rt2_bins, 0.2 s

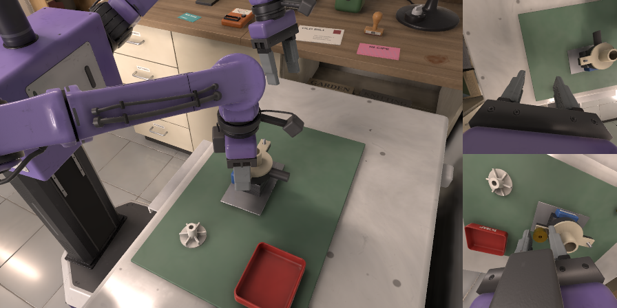R 554 -71 99, 0 0 -100, -37 93 0, 36. L 565 187 167, 30 -16 -94, -47 -88 0, 57. Camera 704 -459 582, -28 64 -71, 94 35 -5

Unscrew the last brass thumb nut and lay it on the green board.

0 128 128 128 128 128 61 159 128 128 128 128 128 128 101
